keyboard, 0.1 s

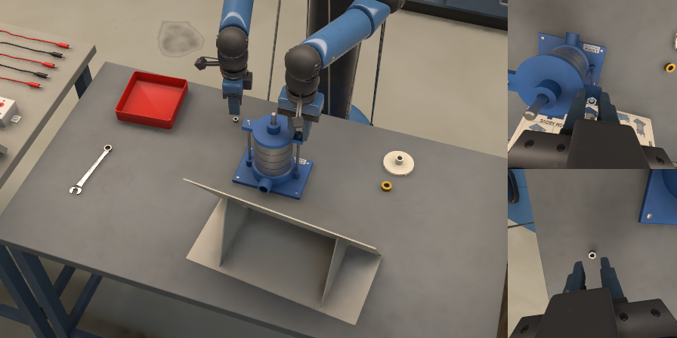R -69 1363 1267, 0 100 0, -10 0 -99, 26. L 88 1242 1068, 0 100 0, 95 0 -31, 22. Base. Camera 1426, -1 79 61, 100 1 0

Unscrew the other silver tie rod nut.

L> x22
